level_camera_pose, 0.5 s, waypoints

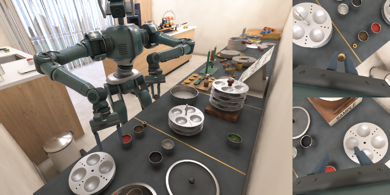R -178 466 409, 19 88 -43, -92 0 -40, 76. L 27 423 694, 2 91 -42, -100 0 -4, 20. Base. Camera 1350, -4 52 85, 100 7 0
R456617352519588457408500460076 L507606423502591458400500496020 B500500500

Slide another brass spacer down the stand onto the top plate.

R456617352519588457409500459076 L532599412511590459403500474000
